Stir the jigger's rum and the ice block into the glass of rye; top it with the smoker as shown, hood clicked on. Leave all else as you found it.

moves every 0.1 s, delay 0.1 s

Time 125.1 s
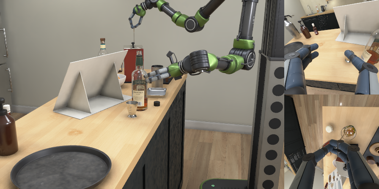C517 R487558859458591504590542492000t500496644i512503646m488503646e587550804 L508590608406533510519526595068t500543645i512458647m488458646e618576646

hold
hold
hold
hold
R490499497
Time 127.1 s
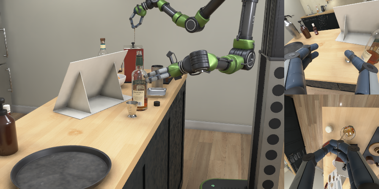C517 R486558859458590504590543492000t500496644i512503646m488503646e586549804 L509589608406533510519526595068t500543645i512458647m488458646e618576646

R513499503
R528499506
R516498503
R494498498
R479499493
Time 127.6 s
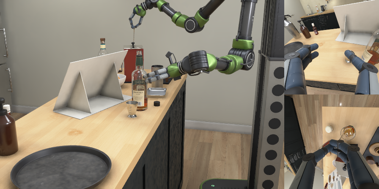C517 R489558859458590504590543492000t500496644i512503646m488503646e588550804 L508589608406533510519526595068t500543645i512458647m488458646e618576646

R479500493
R502500500
R524499505
R524498505
R509498501
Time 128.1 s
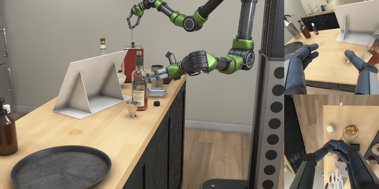C517 R487558859458591504590542492000t500496644i512503646m488503646e588551804 L508590608406534510519525595068t500543645i512458647m488458646e618576646

R486498495
R474500492
R489499496
R513499502
R525499505
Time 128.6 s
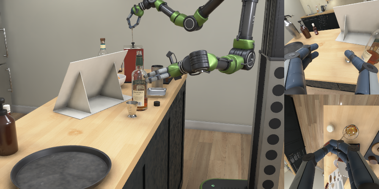C517 R484558858458591504590542492000t500496644i512503646m488503646e586549804 L508590608406534510519526595068t500543645i512458647m488458646e618576646

R521498504
R497498499
R477499493
R480500494
R499499499
